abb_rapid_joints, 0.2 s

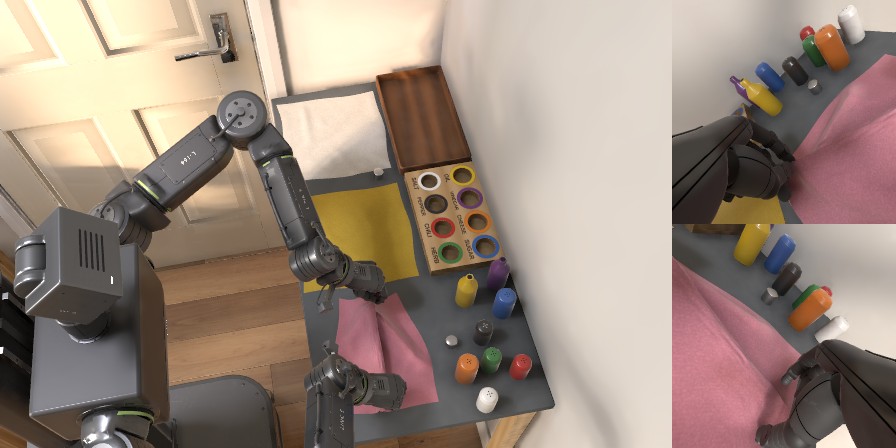R joints 104 33 -124 118 46 -64 104, 503 -98 19, 0 0 -100, 100 -4 0, 31, tips 13 10 104, 13 69 106, 5 37 62, -8 34 56, -18 33 50. L joints 105 35 -116 118 54 -66 92, 510 87 69, 0 0 -100, -100 4 0, 0, tips 15 -48 99, 20 -56 105, 4 -27 98, -9 -36 47, -18 -35 43. Torso joints 628. Base. Camera 419 -487 1311, 4 52 -85, 98 -17 -6
T_ROB_R: MoveAbsJ [103.6,32.9,-123.6,117.7,46.3,-64.2,103.8], vmax, fine, tool0;
T_ROB_R: g_MoveTo 30.7;
T_ROB_R: Set_thumb [12.6,9.6,104.5];
T_ROB_R: Set_index [12.5,69.1,105.5];
T_ROB_R: Set_middle [5.0,36.7,62.3];
T_ROB_R: Set_ring [-8.2,33.7,55.9];
T_ROB_R: Set_little [-17.7,32.7,50.1];
T_ROB_L: MoveAbsJ [105.3,35.3,-115.5,117.7,54.0,-66.2,92.2], vmax, fine, tool0;
T_ROB_L: g_MoveTo 0.0;
T_ROB_L: Set_thumb [14.9,-47.8,98.6];
T_ROB_L: Set_index [19.5,-55.7,105.4];
T_ROB_L: Set_middle [3.5,-27.3,98.1];
T_ROB_L: Set_ring [-8.5,-36.0,46.8];
T_ROB_L: Set_little [-18.2,-34.6,42.9];
Set_torso [628.0];
Set_base [0.0,0.0,0.0];

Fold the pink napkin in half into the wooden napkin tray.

T_ROB_R: MoveAbsJ [103.7,32.4,-124.4,117.6,45.8,-63.7,104.6], vmax, fine, tool0;
T_ROB_R: g_MoveTo 31.6;
T_ROB_R: Set_thumb [12.7,8.8,104.5];
T_ROB_R: Set_index [12.5,70.1,105.5];
T_ROB_R: Set_middle [4.8,36.7,61.9];
T_ROB_R: Set_ring [-8.2,33.8,56.1];
T_ROB_R: Set_little [-17.1,32.8,49.4];
T_ROB_L: Set_thumb [16.5,-60.8,90.3];
T_ROB_L: Set_index [17.5,-39.7,100.1];
T_ROB_L: Set_middle [3.3,-26.1,97.9];
T_ROB_L: Set_ring [-8.7,-36.2,46.5];
T_ROB_L: Set_little [-17.7,-33.9,43.4];
